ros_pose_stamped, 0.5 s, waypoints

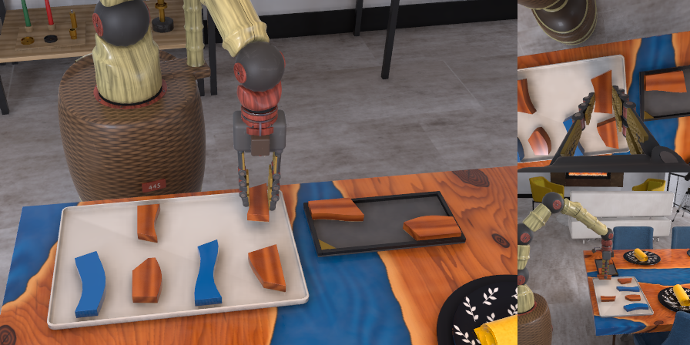R 594 124 854, 0 0 -100, 33 95 0, 35. Base. Camera 1505 -245 1678, -73 30 -62, 37 93 1
pose: {position: {x: 0.5938, y: 0.1238, z: 0.8541}, orientation: {x: -0.165, y: -0.986, z: -0.001, w: 0.000}}
gripper: {position: 0.0348}
base: {forward: 0.0000, left: 0.0000, turn_left: 0.000}

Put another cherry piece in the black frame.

pose: {position: {x: 0.6484, y: 0.2051, z: 0.8680}, orientation: {x: -0.445, y: -0.895, z: 0.000, w: 0.000}}
gripper: {position: 0.0223}
base: {forward: 0.0000, left: -0.0001, turn_left: 0.000}
